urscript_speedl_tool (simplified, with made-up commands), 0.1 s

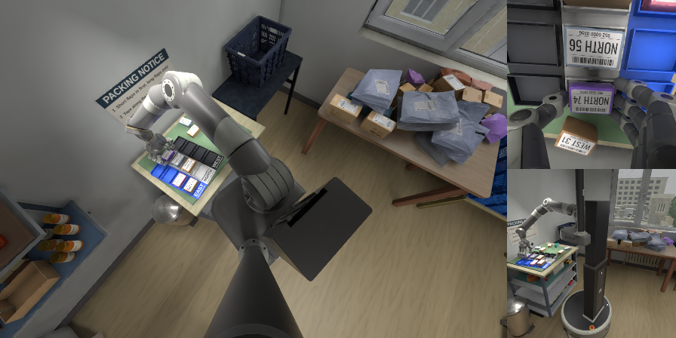R -529 929 459, 0 100 0, -44 0 -90, 70, tips 0 -48 176, 30 44 178, 0 45 178, -30 44 177. Base. Camera 984, 0 93 36, 100 0 0

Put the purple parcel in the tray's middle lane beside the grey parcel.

speedl(in_tool([0.000, 0.000, 0.000, 0.00, 0.00, 0.00]), a=5)
rq_move(136)
set_thumb([0.000, -0.046, -0.003])
set_index([0.000, 0.028, 0.003])
set_middle([0.000, 0.032, 0.000])
set_ring([0.000, 0.025, 0.001])
set_base([0.000, 0.000, 0.00])
